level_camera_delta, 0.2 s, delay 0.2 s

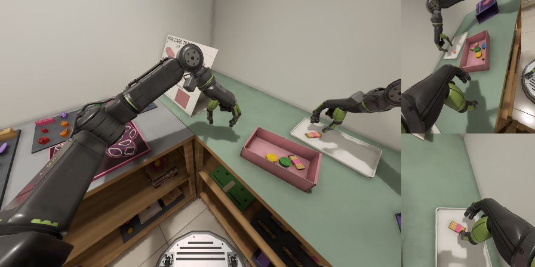R 462 340 389, 0 100 1, -8 -1 100, 38, tips 15 20 124, 24 74 126, 6 73 125, -10 40 66, -21 39 59. L 74 307 369, 2 100 -2, -99 2 13, 56, tips 15 -11 125, 24 -82 125, 7 -83 125, -10 -40 66, -22 -39 60. Base. Head 0 45. Camera 1204, 0 71 71, 100 0 0

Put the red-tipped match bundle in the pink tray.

R505542501500498500501t500500500i500500500m500500500r500500500l500500500 L500500500500500500499t500500500i500500500m500500500r500500500l500500499 B500500500
